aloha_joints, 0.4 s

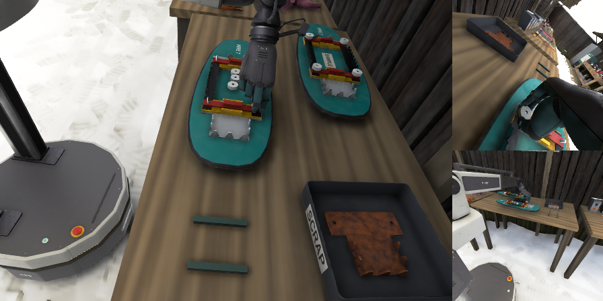R joints -2 84 233 -37 -87 96, 773 -85 919, 1 0 -100, -2 -100 0, 19, tips 16 29 121, 24 62 123, 6 64 123, -8 28 64, -17 31 57. Torso joints 692. Base. Camera 706 -640 1338, 1 68 -73, 99 10 10
[-0.035, 1.470, 0.233, -0.641, -1.516, 1.676, 0.20, 0.016, 0.029, 0.121, 0.024, 0.062, 0.123, 0.006, 0.064, 0.123, -0.008, 0.028, 0.064, -0.017, 0.031, 0.057, 0.692, 0.000, 0.000, 0.000]

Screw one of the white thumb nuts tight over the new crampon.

[-0.026, 1.477, 0.287, -0.567, -1.800, 2.048, 0.05, 0.016, 0.043, 0.117, 0.023, 0.056, 0.122, 0.006, 0.055, 0.119, -0.008, 0.028, 0.063, -0.016, 0.031, 0.057, 0.692, 0.000, 0.000, 0.000]
